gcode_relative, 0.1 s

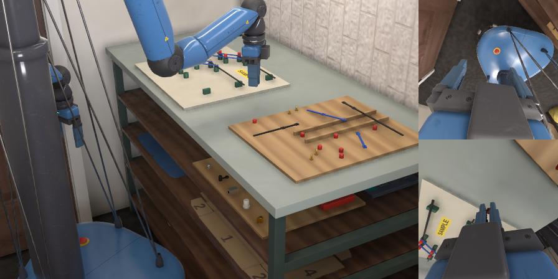R 470 -318 846, 0 -1 -100, -95 -32 0, 10. L 150 216 628, 0 0 -100, 0 -100 0, 94. Base. Camera -894 -1244 1508, 69 56 -46, 62 -79 -4

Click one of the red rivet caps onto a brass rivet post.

T1 G91 G1 X10.5 Y28.3 Z0.0 A0.1 B0.1 C4.4 S0.0
